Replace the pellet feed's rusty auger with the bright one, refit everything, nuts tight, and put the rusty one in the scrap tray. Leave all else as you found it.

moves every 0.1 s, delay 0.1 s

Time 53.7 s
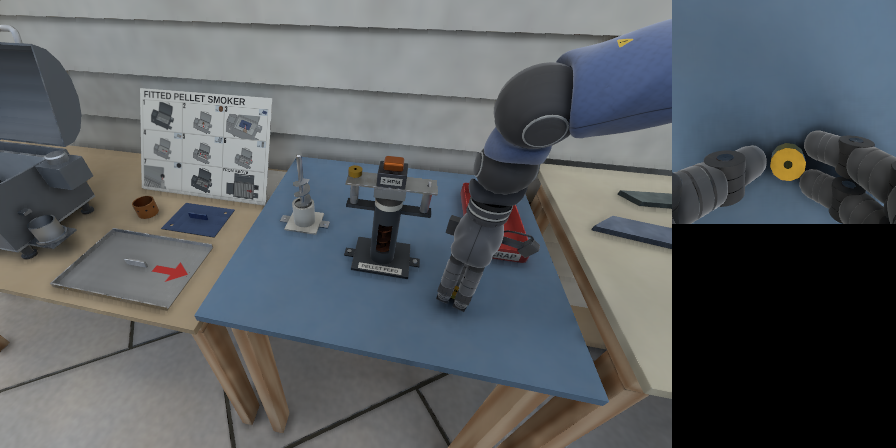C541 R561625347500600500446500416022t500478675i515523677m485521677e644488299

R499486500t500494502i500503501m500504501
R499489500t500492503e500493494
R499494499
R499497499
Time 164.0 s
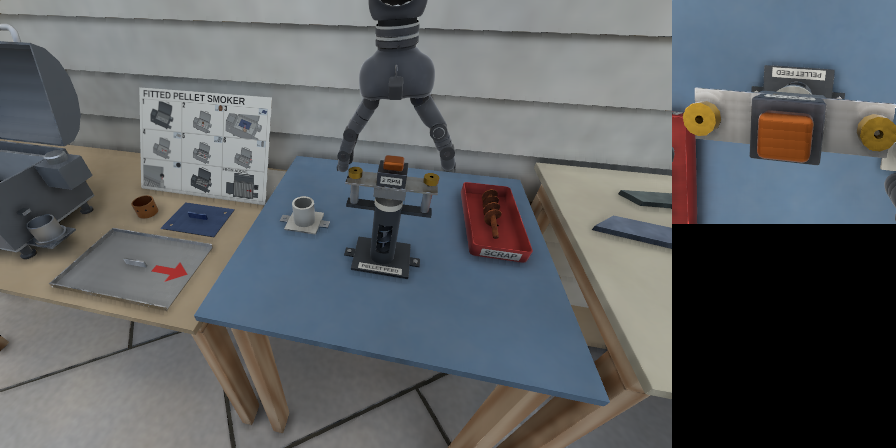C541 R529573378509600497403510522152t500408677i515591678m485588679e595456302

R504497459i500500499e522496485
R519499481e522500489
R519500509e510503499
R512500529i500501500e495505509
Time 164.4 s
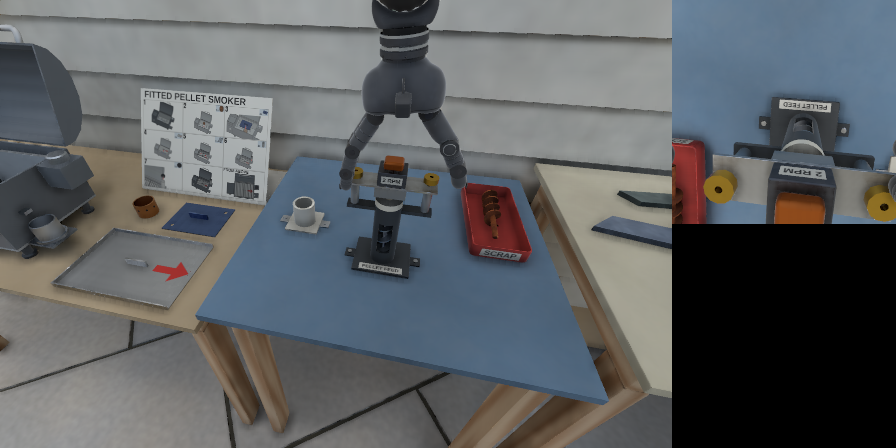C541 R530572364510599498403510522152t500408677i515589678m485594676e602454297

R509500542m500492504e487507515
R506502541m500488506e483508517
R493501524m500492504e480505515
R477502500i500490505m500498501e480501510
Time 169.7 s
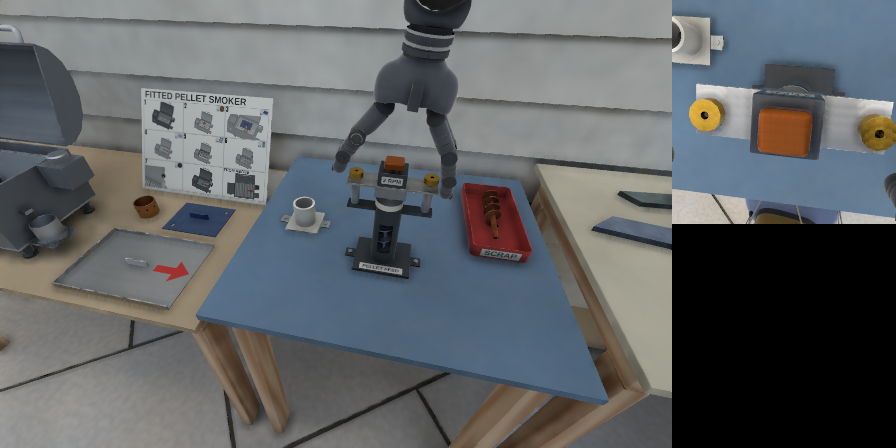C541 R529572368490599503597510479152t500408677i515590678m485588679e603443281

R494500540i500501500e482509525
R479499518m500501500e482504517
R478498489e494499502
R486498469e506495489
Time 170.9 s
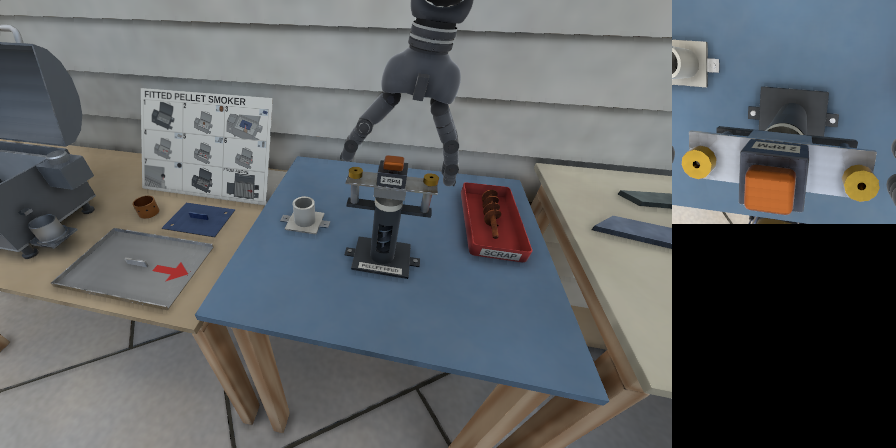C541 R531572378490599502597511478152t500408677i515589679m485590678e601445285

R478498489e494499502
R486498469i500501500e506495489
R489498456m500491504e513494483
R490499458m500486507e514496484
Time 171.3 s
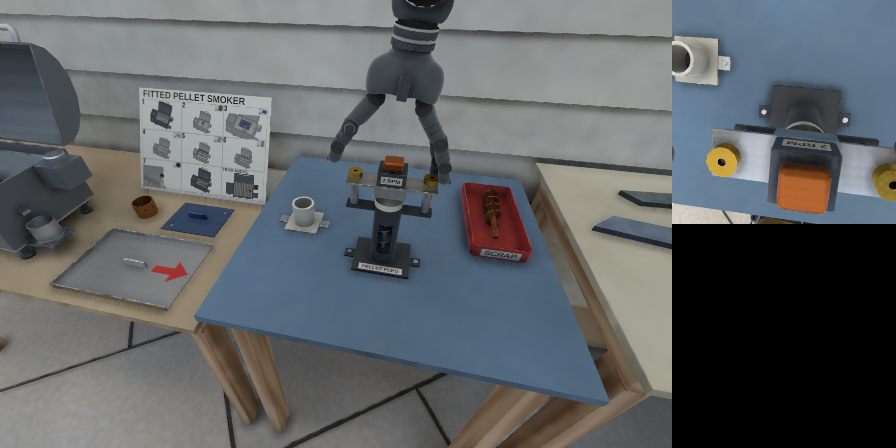C541 R524572373490600503597510480152t500408677i515592678m485600674e597444286

R504499475i500491504m500492504e516499488
R519499499i500488505m500498501e516502494
R523500529m500501499e506507509
R514500547i500499500m500502499e491510523
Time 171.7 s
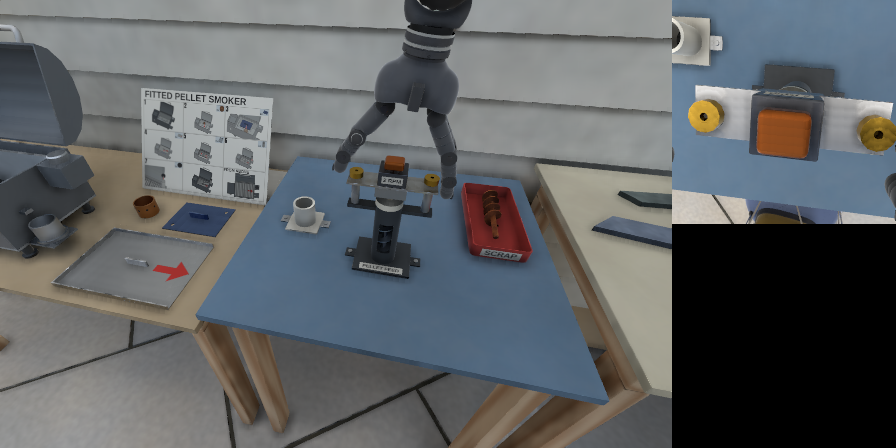C541 R529572368490599503597510479152t500408677i515590678m485589679e603443281

R494500539e482508524
R479499518e482504517
R478498489i500501500e494499502
R486498469e506495489
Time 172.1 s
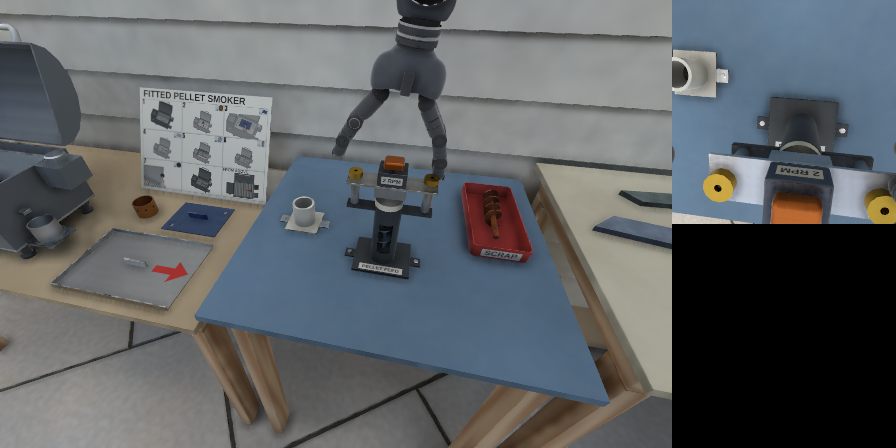C541 R526573380490599502597510479152t500408677i515590678m485594676e597446289

R489498457m500491504e513494484
R490498459m500485507e514496485
R504500475e516499488
R519500498i500488505m500498501e516503494
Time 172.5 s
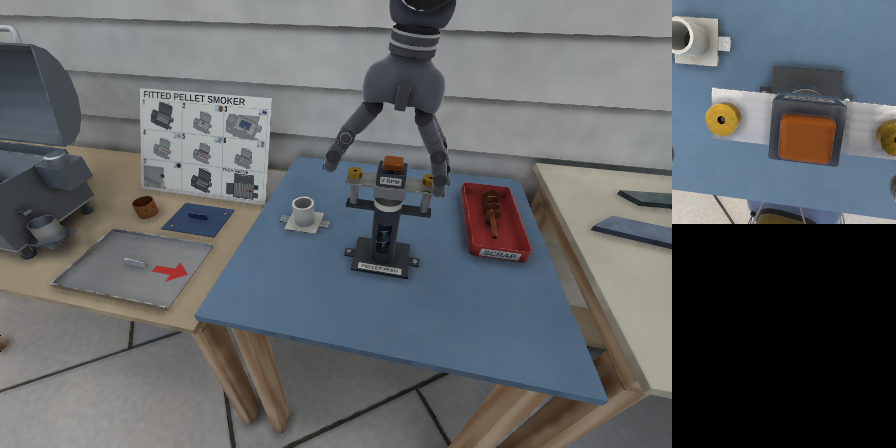C541 R523572366490600503597510480152t500408677i515598675m485590678e600443283

R523500528m500502499e506507509
R516499546i500499501e493510521
R506500535i500501500e490507518
R500499513
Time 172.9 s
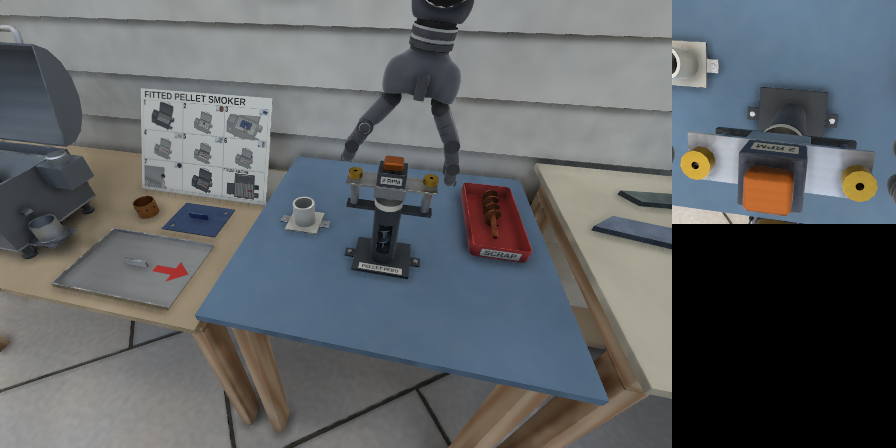C541 R531572378490599502597511479152t500408677i515590678m485590678e601445285

hold
hold
hold
hold
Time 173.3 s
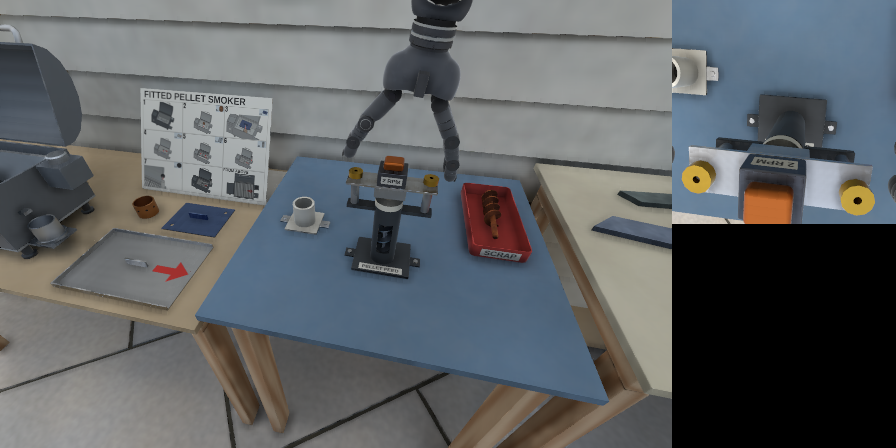C541 R532572379490599502597510479152t500408677i515590678m485591678e600446287

R498500500
R498500500
hold
hold
hold
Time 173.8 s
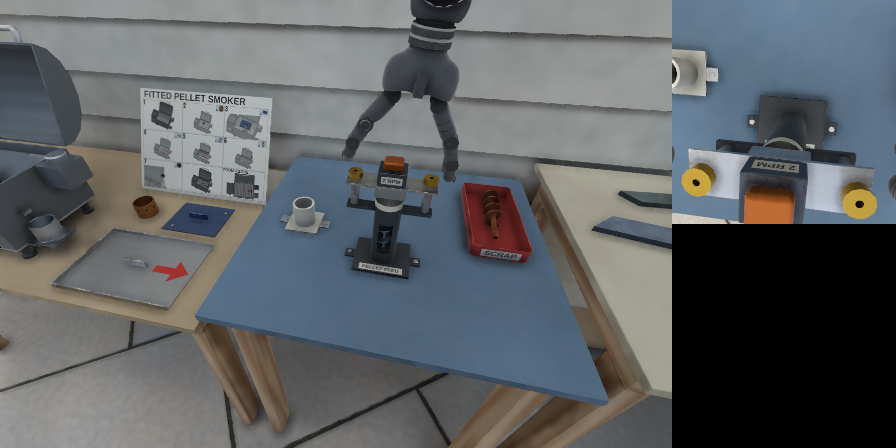C541 R532573379490599502597510479152t500408677i515590678m485591678e600446287

R487499503
R477499504
R478499490500501500500
R486499471
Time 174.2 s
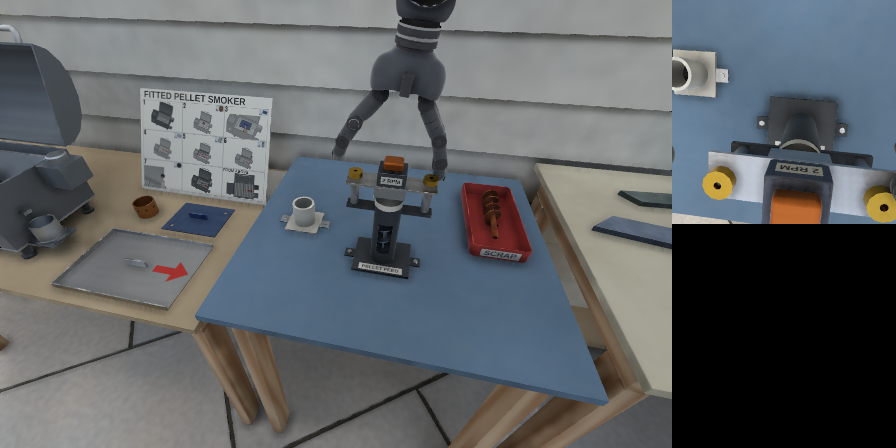C541 R526573380490600502597510478152t500408677i515590678m485595676e597446289

R488498457m500490505e513494483
R491498458m500484507e513495483
R504499474i500491504m500491504e516499488
R520499499i500487505m500498500e517503494
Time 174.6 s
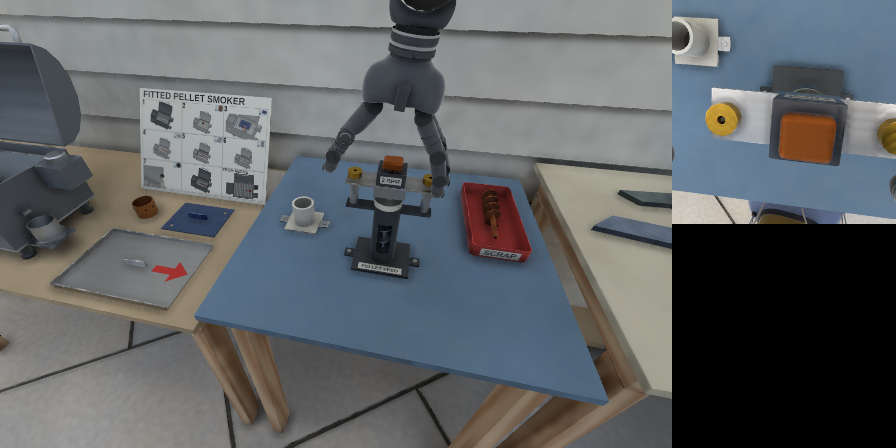C541 R523572365490599503597510479152t500408677i515597675m485590678e600443283

R524500529499501501500i500495502m500502499e506508509
R514500547i500499500e491510523
R494500540i500502500
R479499519
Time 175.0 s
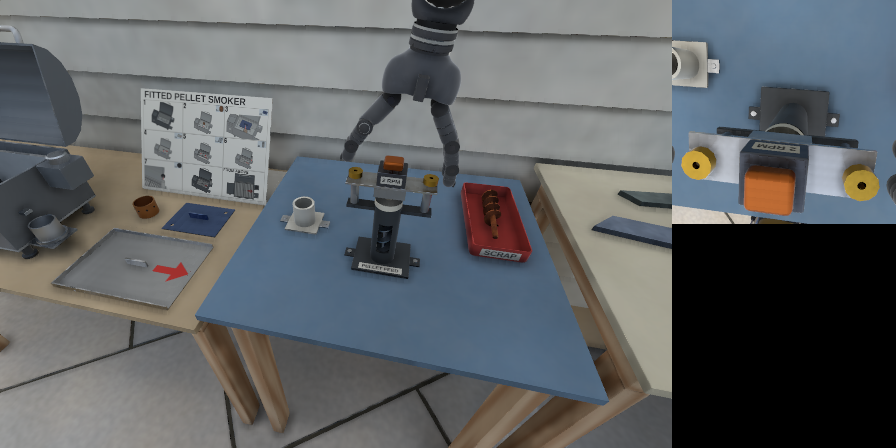C541 R531573378489599502597511478152t500408677i515589678m485590678e602446286

R478498489i500501500
R486498469
R488498457m500490505
R490498459m500485507e511495484
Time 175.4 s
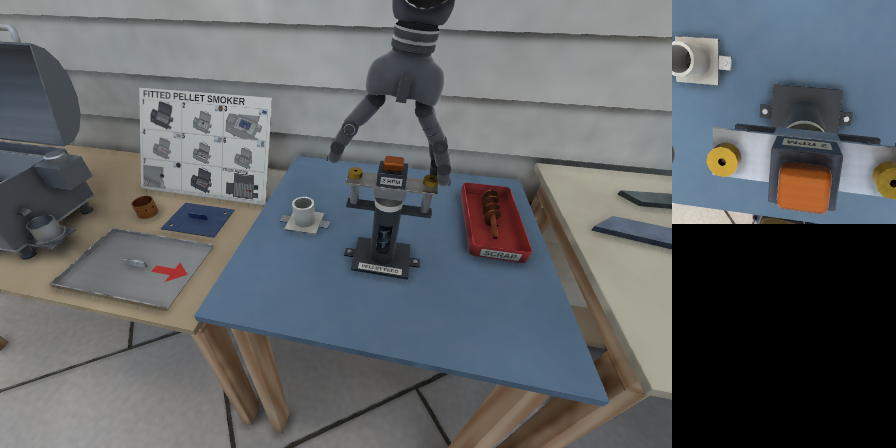C541 R524573373490599503597511479152t500408677i515592678m485600674e599446287

R504500475i500491504m500492504
R520500498i500487505m500499500
R523500528i500494502
R514499547i500499500m500502499
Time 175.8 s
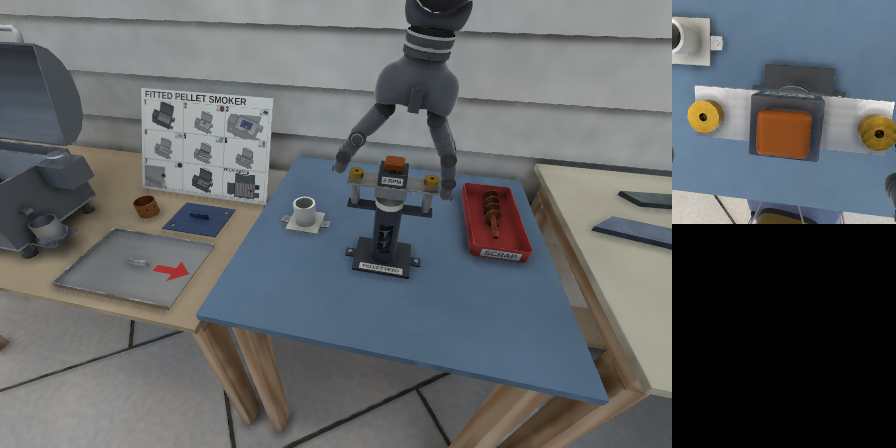C541 R529572368490599503597511478152t500408677i515589678m485589679e605444282

R494500541e479507525
R478499519
R478498489i500501500
R486498468i500501500
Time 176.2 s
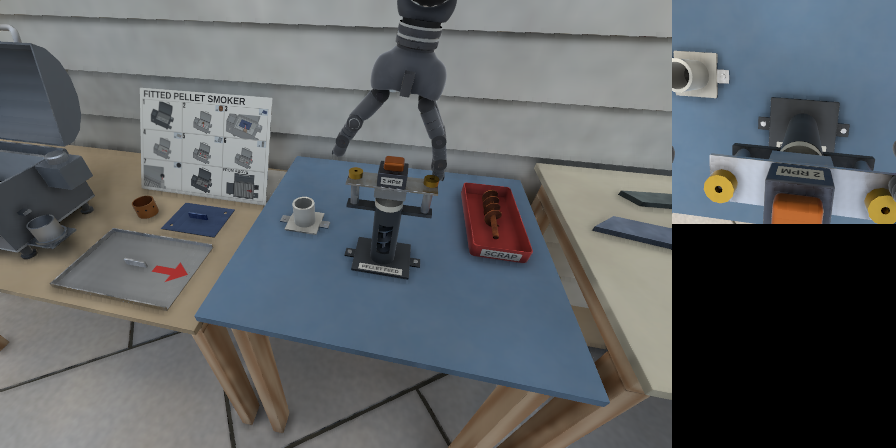C541 R526573380490599502597511478152t500408677i515589678m485595676e598447289

R488498456m500490504
R490499459m500485507
R504499475i500491504m500493503e513498487
R519500498i500488505m500499501
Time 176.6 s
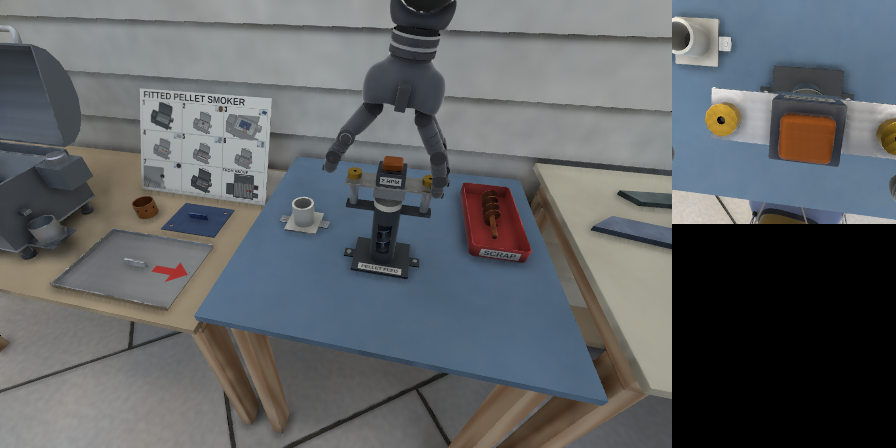C541 R523573366490599503597510479152t500408677i515597675m485590678e602444284

R523499528
R514500547i500499500m500502499
R494500540i500501500
R478499518
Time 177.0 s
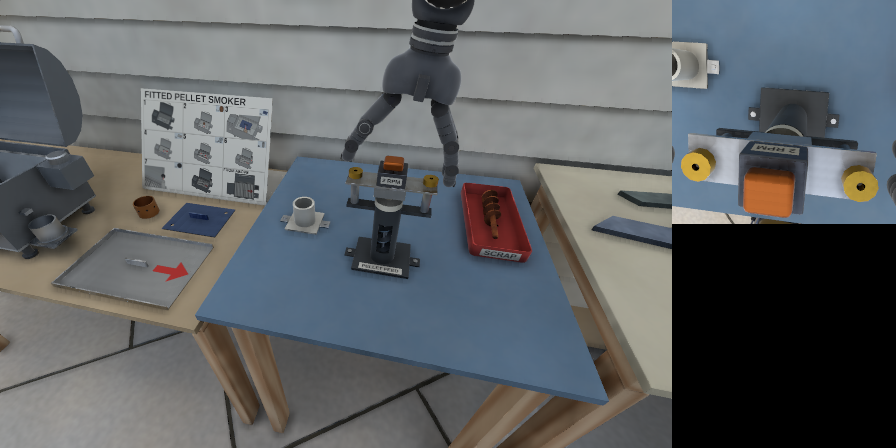C541 R531573378489599502597511478152t500408677i515589678m485590678e603446286

R478498489e490497501
R485498468
R488498456m500491504
R491498460m500485507
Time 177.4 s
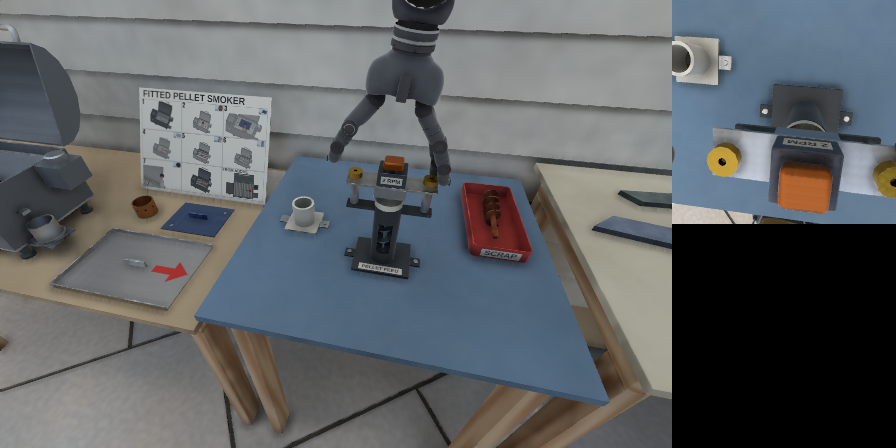C541 R524572373490599503597510479152t500408677i515593677m485600674e599445287

R504500475i500491504m500492504
R519500498i500488505m500498501
R523500528m500501499e504506508
R516500546i500499500m500502499e489508520
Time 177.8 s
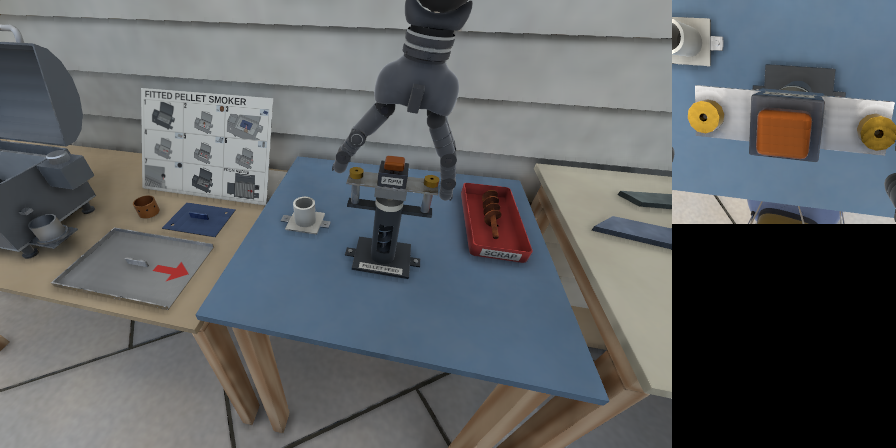C541 R527572366490599503597511478152t500408677i515591678m485588679e605445283

R505500535
R500499514
Ri500501500
hold
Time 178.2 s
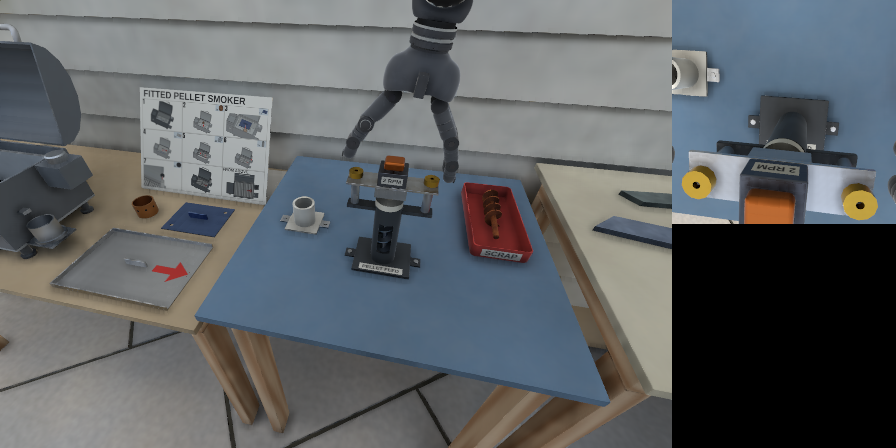C541 R532573379489599502597511478152t500408677i515590678m485591678e602447287

hold
hold
R486500505
R475499505500499499500
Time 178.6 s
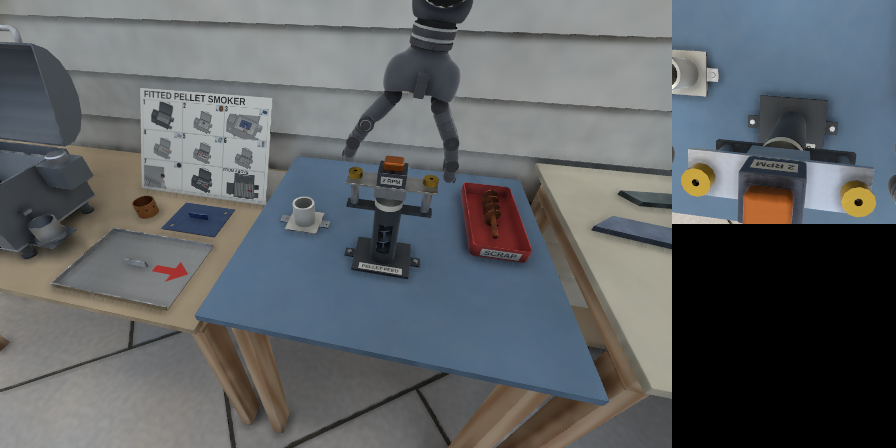C541 R532573379489599502597511478152t500408677i515591678m485591678e602447288

R476500490
R485499471
R489498457m500490505
R491498457m500483508e514495484
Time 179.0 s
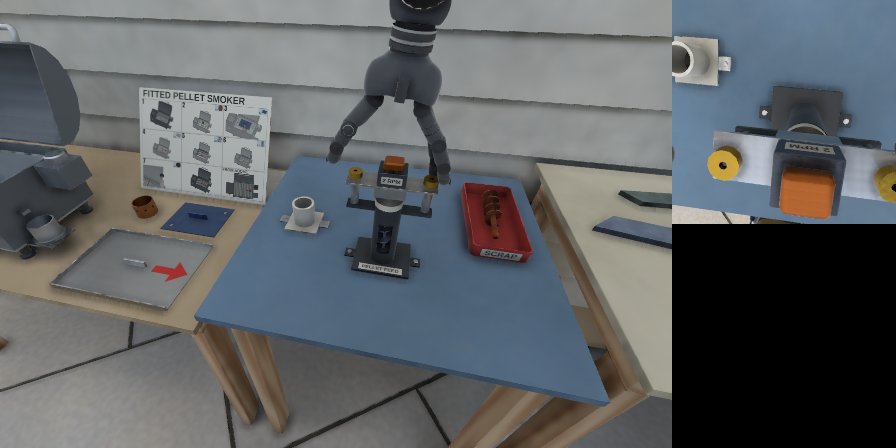C541 R524573373491600502598510480152t500408677i515591678m485602673e598446288

R504499474e515498488
R519500499i500487506m500498501e516503494
R523500530m500502499e506509509
R514500548i500498501e492511522
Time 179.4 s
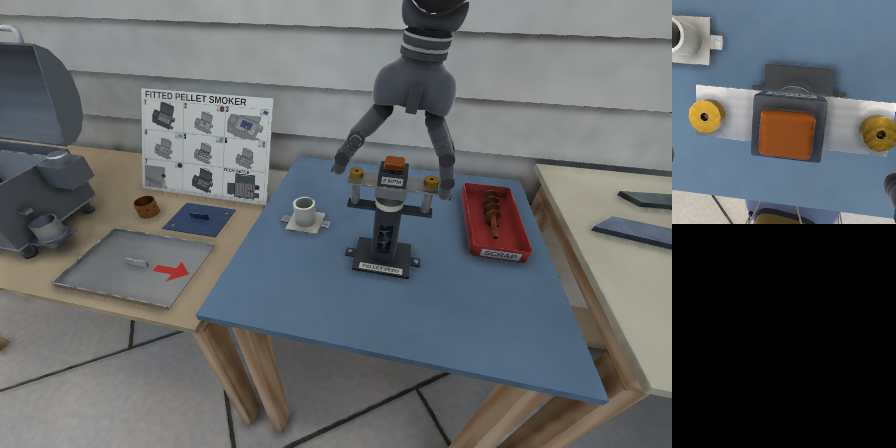C541 R529573368490600503597510479152t500408677i515591678m485589679e604444283

R494500540i500501499e482508525
R479499517e483504517
R478498489e494499502
R485498468e506496490
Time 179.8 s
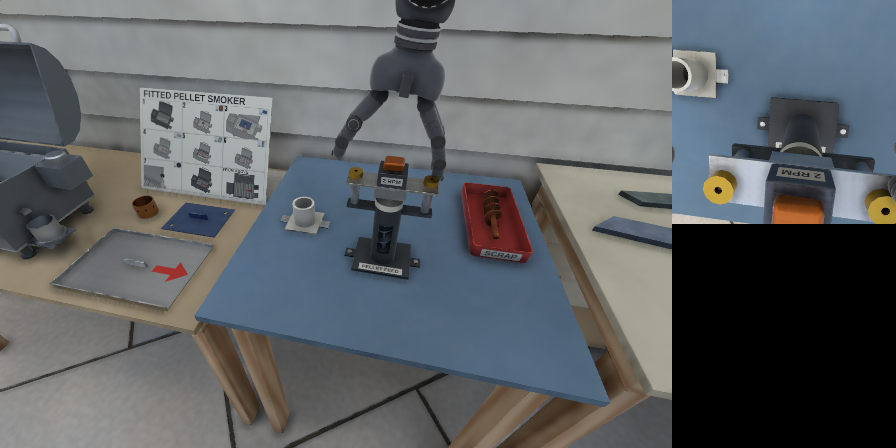C541 R526573380490600502597510479152t500408677i515590678m485594677e598447290

R488498456m500491504e513494484
R491498458m500484507e514496485
R504500474i500492504m500489505e517500488
R520501499i500487506m500498501e518504495
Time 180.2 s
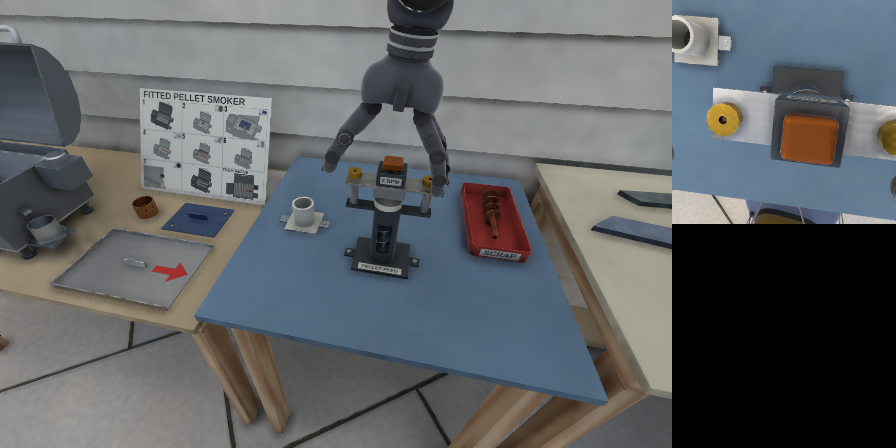C541 R523572366491600503598509480152t500408677i515598674m485590678e600444284

R523500529e507508509
R513499547i500498501m500503499e491510522
R493500540i500501500
R478499518
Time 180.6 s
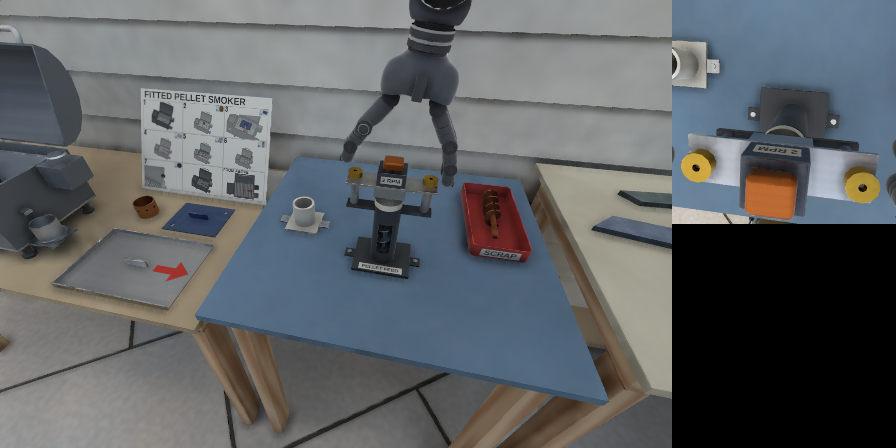C541 R530573379490599502597510479152t500408677i515589679m485590679e602446287

R479498489
R486498468
R489498456m500491504
R490499458m500484507e513495485
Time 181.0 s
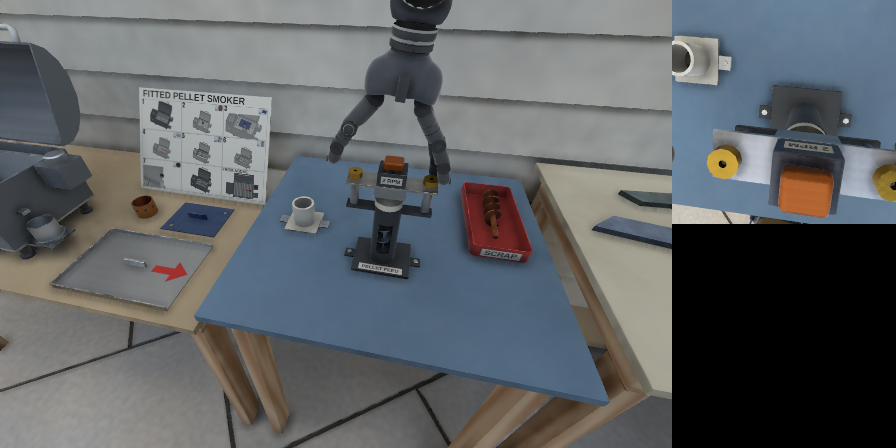C541 R524573373491600502598510480152t500408677i515591678m485601673e599446288

R504500474e515498487
R519500497i500486506m500498501e517503494
R522500528i500491503m500502499e507508509
R514500548i500498501e491510522
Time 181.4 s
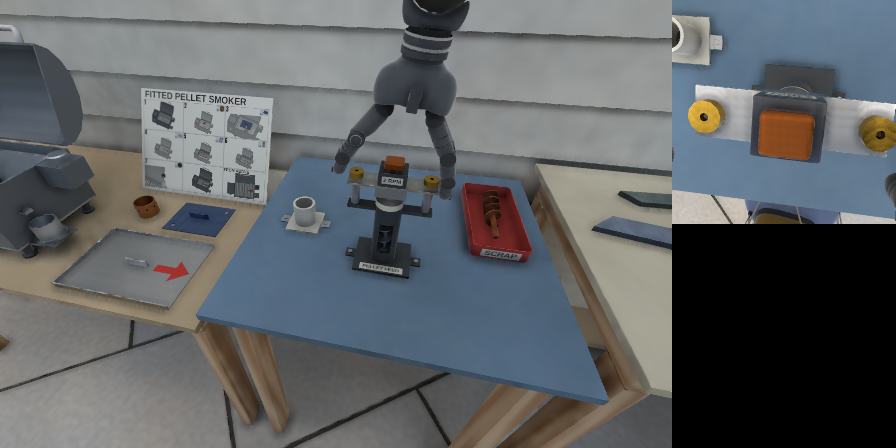C541 R529573368490600503597510479152t500408677i515590678m485589679e604445283

R494500541i500501499
R479499518i500503499
R478498488
R485498468i500501500
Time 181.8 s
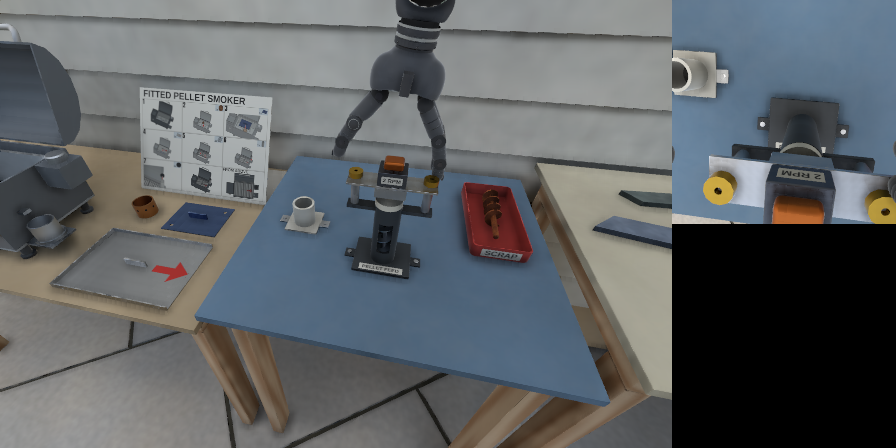C541 R527573381490599501597510479152t500408677i515589678m485591678e598447290

R489498455m500492504
R490498457m500484507e513495484
R504500474m500489505e515498488
R519500498i500487506m500498501e517503495
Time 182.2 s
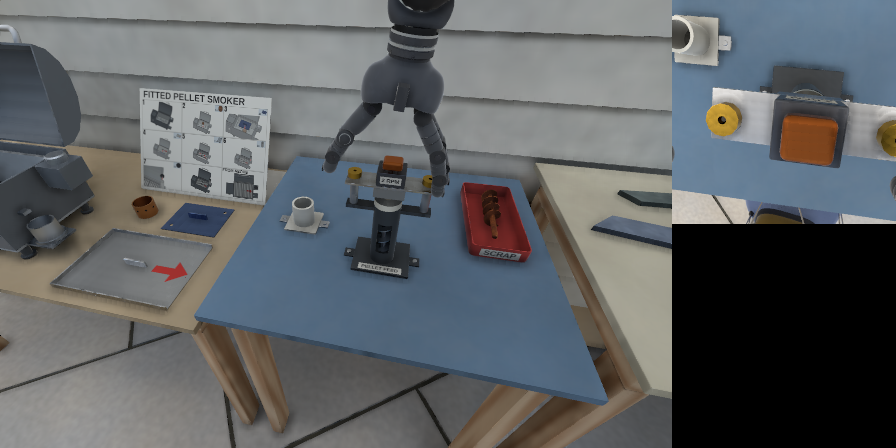C541 R523572366491600503598510480152t500408677i515598675m485590678e601444285

R523500529i500492503e507508509
R516500547i500498501m500502499e492511521
R505500535e489508518
R500498513i500502499
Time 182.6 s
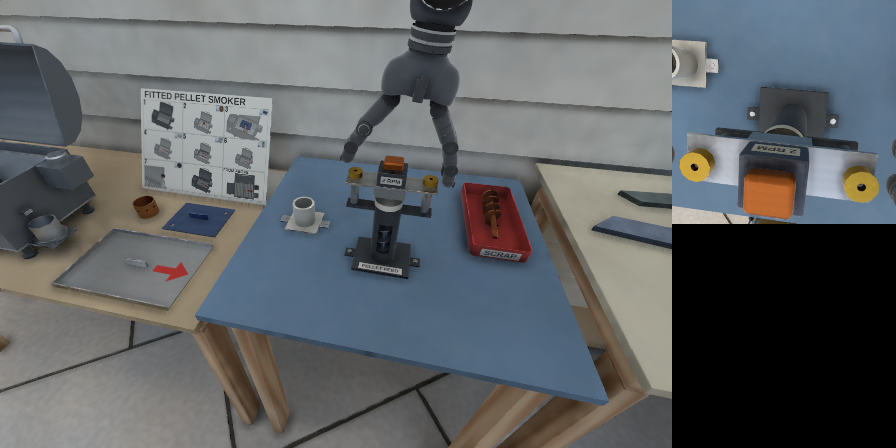C541 R531573376490599502597510479152t500408677i515588679m485589679e603447287

Rm500501500
R499498497
hold
hold
